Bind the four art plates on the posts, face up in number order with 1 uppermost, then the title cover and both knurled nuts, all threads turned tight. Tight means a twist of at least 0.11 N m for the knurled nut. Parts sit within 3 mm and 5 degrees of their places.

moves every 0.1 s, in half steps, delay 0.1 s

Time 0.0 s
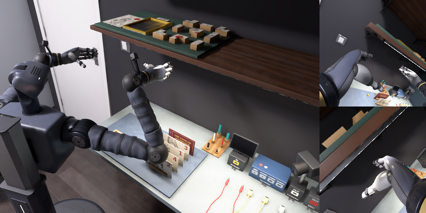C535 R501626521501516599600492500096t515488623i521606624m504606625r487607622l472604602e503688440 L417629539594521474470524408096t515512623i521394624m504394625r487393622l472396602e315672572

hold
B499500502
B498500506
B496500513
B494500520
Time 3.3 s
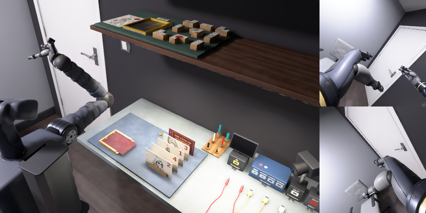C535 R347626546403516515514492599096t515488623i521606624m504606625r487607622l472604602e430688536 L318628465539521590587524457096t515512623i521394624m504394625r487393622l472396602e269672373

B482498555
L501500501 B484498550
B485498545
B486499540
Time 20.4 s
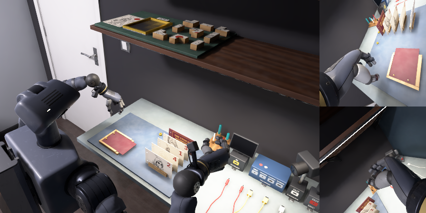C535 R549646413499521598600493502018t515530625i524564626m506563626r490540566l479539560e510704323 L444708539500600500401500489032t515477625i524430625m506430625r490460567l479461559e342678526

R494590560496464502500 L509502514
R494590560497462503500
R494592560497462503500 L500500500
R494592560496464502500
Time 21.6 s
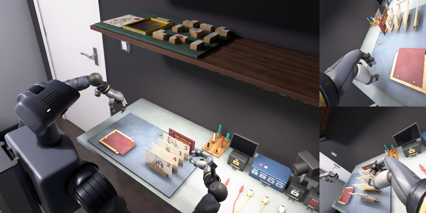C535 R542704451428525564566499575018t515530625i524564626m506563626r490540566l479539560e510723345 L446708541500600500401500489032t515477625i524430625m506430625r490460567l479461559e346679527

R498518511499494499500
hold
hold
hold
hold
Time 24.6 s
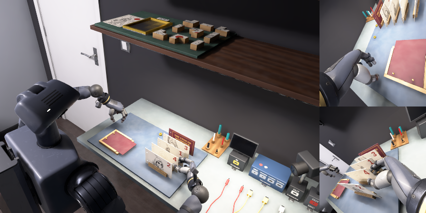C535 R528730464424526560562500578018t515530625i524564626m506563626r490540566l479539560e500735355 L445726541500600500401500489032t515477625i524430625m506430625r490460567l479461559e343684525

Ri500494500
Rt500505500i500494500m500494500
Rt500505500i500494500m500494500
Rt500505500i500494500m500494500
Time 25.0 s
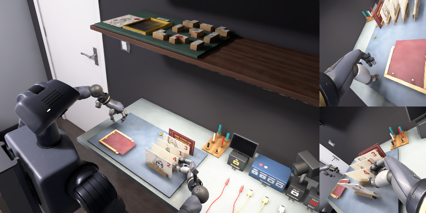C535 R528730464424526560562500578007t515535625i524558626m506558626r490540566l479539560e500734354 L445726541500600500401500489032t515477625i524430625m506430625r490460567l479461559e343684525

Rt500505500i500494500m500499500
Rt500505500i499498499m500500499
Rt500502499i499497498m500496498
Rt500508496i498494497m500493497r500501498l500501498
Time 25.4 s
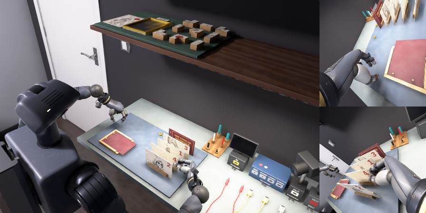C535 R528730464425526560562500578000t515541625i524554626m506556626r490540566l479539560e500734355 L445726541500600500401500489032t515477625i524430625m506430625r490460567l479461559e343684525

Rt501513494i498490496m500490496r500500497l501500497
Rt502515494l501500497
R500496497m499491496r500500497l501501497
R500482497r500500497l501500498
R499460499l500500498
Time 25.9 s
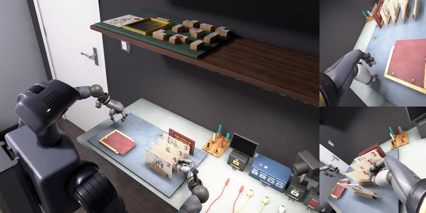C535 R528730464425526560562500578000t515542623i524553625m507554626r490540563l479539556e500734355 L445726541500600500401500489032t515477625i524430625m506430625r490460567l479461559e343684525

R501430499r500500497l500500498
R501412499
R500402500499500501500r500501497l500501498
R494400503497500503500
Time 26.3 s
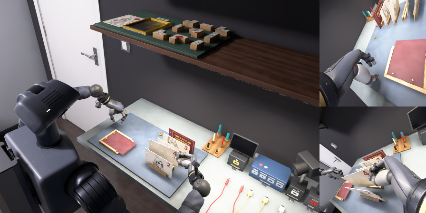C535 R528717464425526560562500578000t515542624i524553625m506553625r490540559l479540554e505731354 L445726541500600500401500489032t515477625i524430625m506430625r490460567l479461559e343684525

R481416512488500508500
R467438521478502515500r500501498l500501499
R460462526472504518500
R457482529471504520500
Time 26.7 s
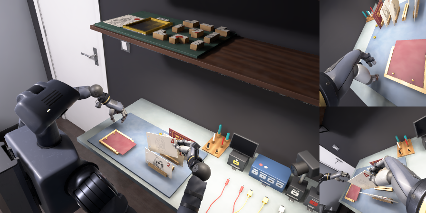C535 R524699466423527558563511577000t515542623i524552625m506553625r490541557l478541552e515722355 L445726541500600500401500489032t515477625i524430625m506430625r490460567l479461559e343684525

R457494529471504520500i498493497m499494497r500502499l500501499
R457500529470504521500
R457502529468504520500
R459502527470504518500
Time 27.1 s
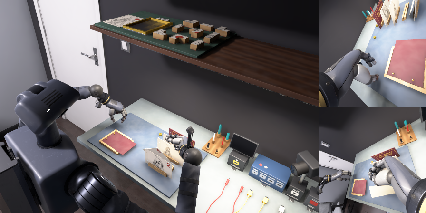C535 R514697472421528554561536570000t515545623i524551625m505550624r490543556l478542551e521717361 L445726541500600500401500489032t515477625i524430625m506430625r490460567l479461559e343684525

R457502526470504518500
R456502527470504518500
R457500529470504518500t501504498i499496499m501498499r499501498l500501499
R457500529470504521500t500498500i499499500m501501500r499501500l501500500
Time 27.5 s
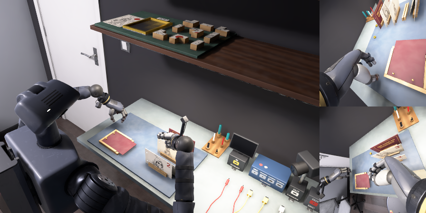C535 R505698478419529550556560557000t515545623i524551625m505550624r490543556l478542551e524714372 L445726541500600500401500489032t515477625i524430625m506430625r490460567l479461559e343684525

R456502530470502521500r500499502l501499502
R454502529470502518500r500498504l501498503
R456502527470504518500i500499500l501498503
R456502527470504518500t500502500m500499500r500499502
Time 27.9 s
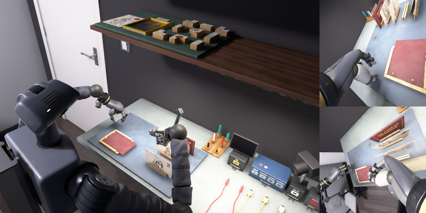C535 R495698484415528546547579540000t515542623i523551625m506551624r490542557l478542552e525710385 L445726541500600500401500489032t515477625i524430625m506430625r490460567l479461559e343684525

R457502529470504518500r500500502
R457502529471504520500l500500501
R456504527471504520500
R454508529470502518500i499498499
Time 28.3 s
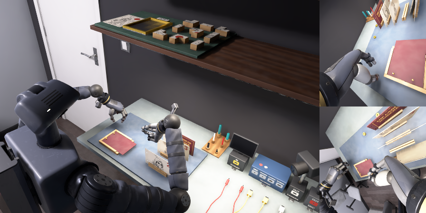C535 R486698490413525543536591519000t515542623i524551625m506551625r490541560l479540554e523708398 L445726541500600500401500489032t515477625i524430625m506430625r490460567l479461559e343684525

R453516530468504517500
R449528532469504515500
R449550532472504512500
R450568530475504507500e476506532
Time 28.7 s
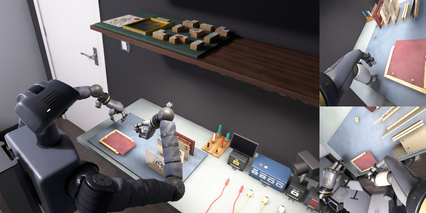C535 R475702497411523539524597496000t515542624i523551625m506551625r490542560l478540555e519706410 L445726541500600500401500489032t515477625i524430625m506430625r490460567l479461559e343684525

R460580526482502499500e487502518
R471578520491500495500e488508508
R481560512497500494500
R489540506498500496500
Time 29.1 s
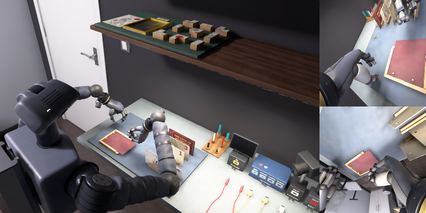C535 R466718503411527537522596482000t515542624i523551625m506551625r490542560l478540555e514708415 L445726541500600500401500489032t515477625i524430625m506430625r490460567l479461559e343683525

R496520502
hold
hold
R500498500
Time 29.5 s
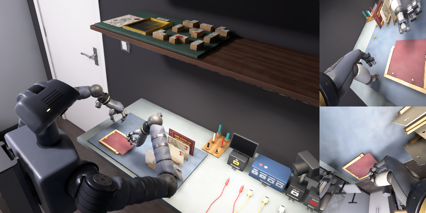C535 R465724504412529537524595481000t515542624i523551625m506551625r490542560l478540555e513710415 L445726541500600500401500489032t515477625i524430625m506430625r490460567l479461559e343683525

hold
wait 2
R507478495499500499500t500501500i500499500m500500499r500500501l501500501
R514452491t500495500i500505500m500505500r500500502l501499502
R523428483498500496500t500489501i500509501m500511501r500500503l501499504
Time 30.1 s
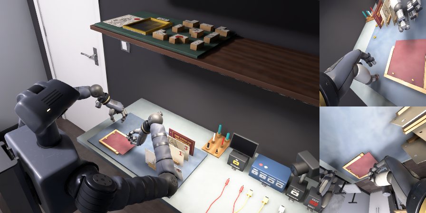C535 R466721503412530537524595481000t515542624i524552625m506552624r490542561l479540555e513709415 L445726541500600500401500489032t515477625i524430625m506430625r490460567l479461559e343683525

R532416477503500494500t500488501i500511501m500512501l500499504
R547420467512498490500i500509500r500500502
R558438458522494485500r500500502
R559462454528494482500
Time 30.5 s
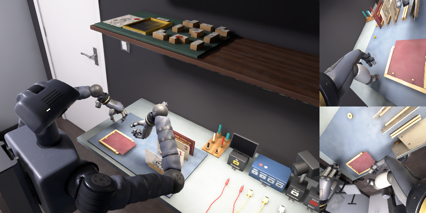C535 R474704497414533538531594486018t515530625i523563626m506564625r490541564l478539559e519701413 L445726541500600500401500489032t515477625i524430625m506430625r490460567l479461559e343683525

R556482454530494482500r500499501
R553496454533492482500r500499501
R552500455533492482500
R551500457530494482500
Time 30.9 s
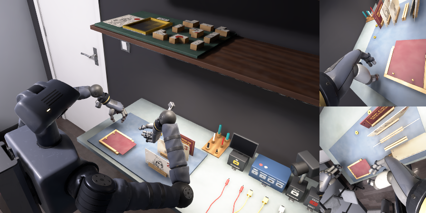C535 R486701487417536542544589510020t515530625i523564625m506564625r490541566l478539559e526702399 L445726541500600500401500489032t515477625i524430625m506430625r490460567l479461559e343683525

R553500457530494482500
R553500457532494483500
R552500455532494483500
R551500457530494482500
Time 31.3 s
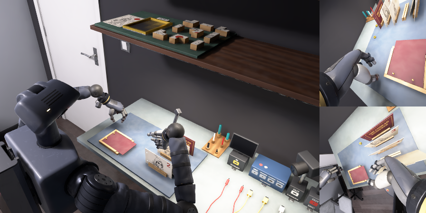C535 R498701478420537547554578532020t515529625i523564625m506564625r490540566l478539559e529705380 L445726541500600500401500489032t515477625i524430625m506430625r490460567l479461559e343683525

R552500458530494482500
R553500457532494483500
R552500455533494482500
R552500455532494480500
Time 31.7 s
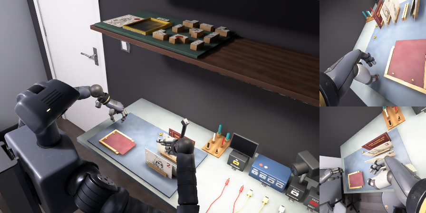C535 R510701469422536552562559552020t515529625i523564625m506564625r490540566l478539559e527707362 L445726541500600500401500489032t515477625i524430625m506430625r490460567l479461559e343683525

R552500455530492482500
R552500458532492483500
R552502458532494483500
R552502455532494480500
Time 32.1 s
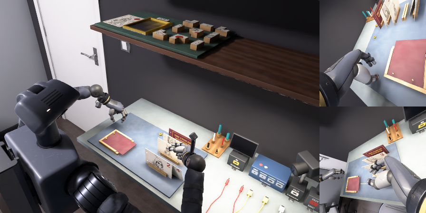C535 R521701460424534556565536566020t515529625i523564625m506564625r490540566l478539559e523707345 L445726541500600500401500489032t515477625i524430625m506430625r490460567l479461559e343683525

R552502455532494480500
R552502458532494483500
R552504458532494483500
R549514458532492480500
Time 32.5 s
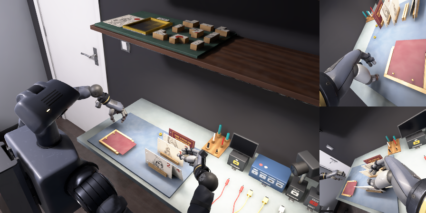C535 R533701450426530561566510575020t515529625i523564625m506564625r490540566l478539559e516711337 L445726541500600500401500489032t515477625i524430625m506430625r490460567l479461559e343683525

R545528463530492482500
R530558476526494486500
R514584488519496488500
R499594501512498492500
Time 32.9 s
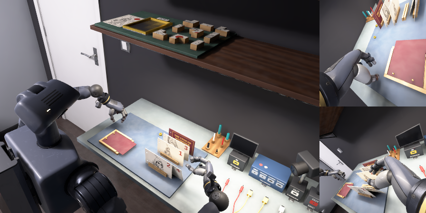C535 R541710443427526563562487577020t515529625i523564625m506564625r490540566l478539559e508722340 L445726541500600500401500489032t515477625i524430625m506430625r490460567l479461559e343683525

R488586510
R485566511
R489544506e490508502
R494522503e499500499
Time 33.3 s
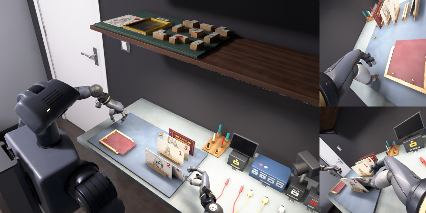C535 R539726445427525564561482577020t515529625i523564625m506564625r490540566l478539559e500731345 L445726541500600500401500489032t515477625i524430625m506430625r490460567l479461559e343683525

R499506501
hold
hold
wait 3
R487506502
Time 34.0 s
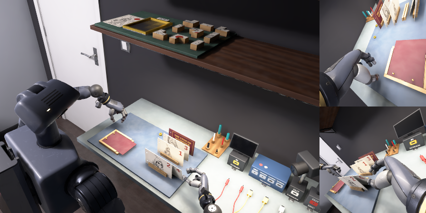C535 R539728445427525564561482577020t515529625i523564625m506564625r490540566l478539559e500731345 L445726541500600500401500489032t515477625i524430625m506430625r490460567l479461559e343683525

R476510505
R472512510
R474510514
R477508517
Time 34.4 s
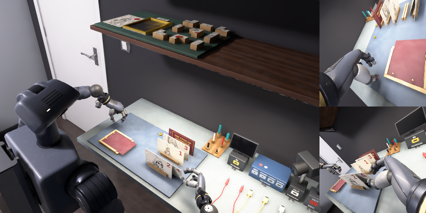C535 R535730446427525564561482577020t515529625i523564625m506564625r490540566l478539559e497732344 L445726541500600500401500489032t515477625i524430625m506430625r490460567l479461559e343683525

R481506515
R488502510
hold
hold
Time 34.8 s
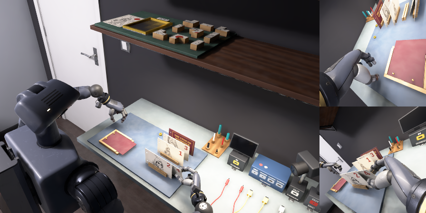C535 R531731450427525564561482577020t515529625i523564625m506564625r490540566l478539559e495734345 L445726541500600500401500489032t515477625i524430625m506430625r490460567l479461559e343683525

Rt500505500i500496500m500496500
Rt500506500m500495500
Rt500506500i500495500m500495500
Rt500506500i500495500m500495500
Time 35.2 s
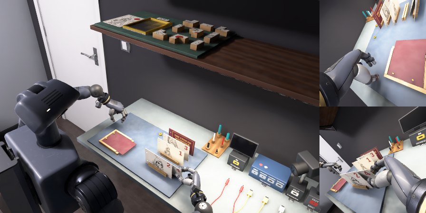C535 R531731450427525564561482577012t515534625i523561625m506561625r490540566l478539559e495734345 L445726541500600500401500489032t515477625i524430625m506430625r490460567l479461559e343683525

Rt500505500i500495500m500495500
Rt500505500i500495500m500495500
Rt500505500i500495500m500494500
Ri500495500m500499500
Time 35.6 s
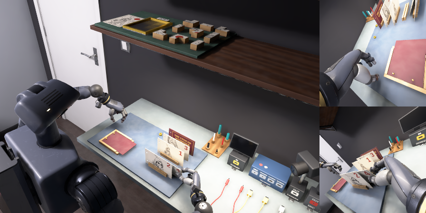C535 R531731450427525564561482577001t515539625i524555626m506555626r490540566l478539559e495734345 L445726541500600500401500489032t515477625i524430625m506430625r490460567l479461559e343683525

Rt500508497i499498499m499496498
Rt501515494i498495497m499493496r500500497l501500497
Rt502521490i498492495m499490494
Rt502519491r500500497
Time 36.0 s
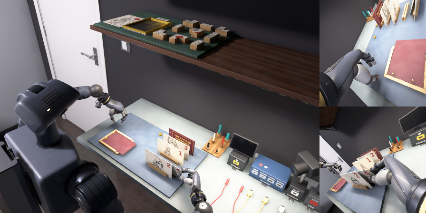C535 R531731450427525564561482577000t515542624i523553625m506555626r490540564l479539558e496734345 L445726541500600500401500489032t515477625i524430625m506430625r490460567l479461559e343683525

Rt502519492m499489494r500500497l501500497
hold
Ri498492497r500500497
R500498500r500500497l500500498
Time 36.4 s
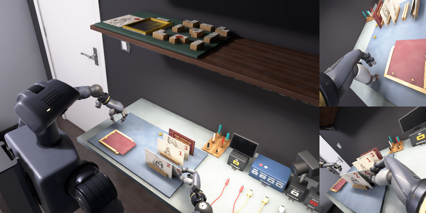C535 R531731450427525564561482577000t515542624i524553624m505554625r490540561l479539555e495734345 L445726541500600500401500489032t515477625i524430625m506430625r490460567l479461559e343683525

R501482501497500500500
R504460504496500502500
R504432504493500505500i498491496m500490495r500501498l500501498
R503412506489500509500
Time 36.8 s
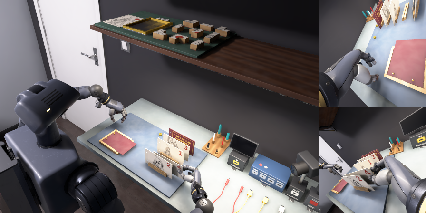C535 R531725450427526563561485577000t515542624i524554625m505554625r490540558l479539553e498732344 L445726541500600500401500489032t515477625i524430625m506430625r490460567l479461559e343683525

R505400507488500510500
R502398510486500512500r499501499l500501499
R489412517481500515500
R474432528474502519500
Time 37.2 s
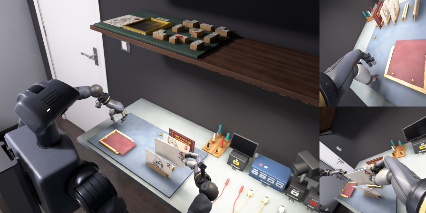C535 R531704452425526560562498578000t515542624i524553625m506554625r490541557l478541551e509722341 L445726541500600500401500489032t515477625i524430625m506430625r490460567l479461559e343683525

R463460534471504520500r500502499l500501500
R458482537470504521500
R455494537470504521500
R453498536468504520500
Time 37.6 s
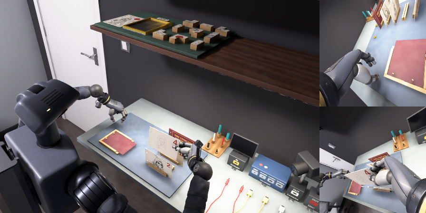C535 R523697459422528556562524575000t515542624i524553625m506554625r490543556l478542551e519711343 L445726541500600500401500489032t515477625i524430625m506430625r490460567l479461559e343683525

R452502537468504520500
R451502539468506520500
R451502539468504520500
R453500539468504520500
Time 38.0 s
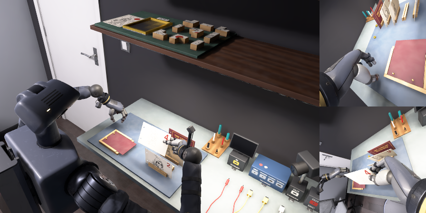C535 R512697467420529552559550564000t515542624i524553625m506554625r490543556l478542551e525707352 L445726541500600500401500489032t515477625i524430625m506430625r490460567l479461559e343683525

R453502539470504521500
R451502539470504521500
R451502539468504520500
R452500537470504518500
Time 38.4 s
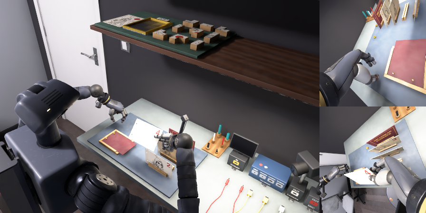C535 R501698476417528548551571548000t515542624i524553625m506554625r490543556l478542551e529705367 L445726541500600500401500489032t515477625i524430625m506430625r490460567l479461559e343683525

R452502537470504518500
R451502539468504520500
R451502539468504520500
R453502539468504520500
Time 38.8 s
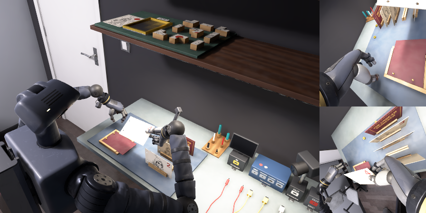C535 R491698484414526544541587527000t515542624i524553625m506554625r490543556l478542551e529703384 L445726541500600500401500489032t515477625i524430625m506430625r490460567l479461559e343683525

R452504537468504520500
R451506539470504518500
R446514540470504518500
R445528542468504517500
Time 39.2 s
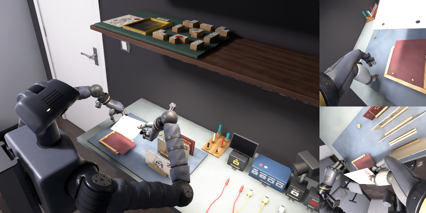C535 R480699493412524540528596505000t515542624i524553625m506554625r490543556l478542551e526701399 L445726541500600500401500489032t515477625i524430625m506430625r490460567l479461559e343683525

R445552542472504512500
R448570539476504505500
R457582529484502499500
R468580520491500495500
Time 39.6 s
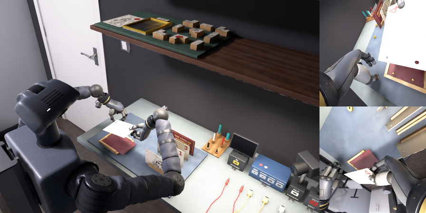C535 R468712501411525538521597484000t515542624i524553625m506554625r490543556l478542551e519703412 L445726541500600500401500489032t515477625i524430625m506430625r490460567l479461559e343683525

R479562514495500493500
R488542508
R494520503
R499506501499500499500
